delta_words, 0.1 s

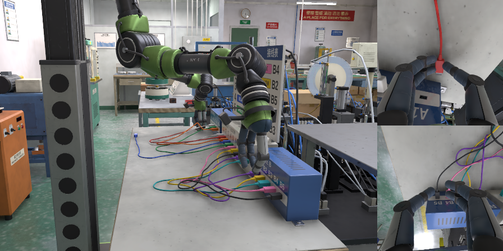R 150 250 710, -1 100 9, -24 -9 97, 19, tips 0 -19 145, 12 18 147, -12 17 147. L 55 358 1582, 0 100 0, -33 0 94, 10, tips 0 13 144, 12 -15 146, -12 -14 146. Base. Camera 383, 0 22 98, 100 0 0

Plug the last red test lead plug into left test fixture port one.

R left 1 open 1t500500500i500500500m500500500 L left 2 up 39 near 2 tipnear 1 close 10t500475486i500523489m500523489 B500500500
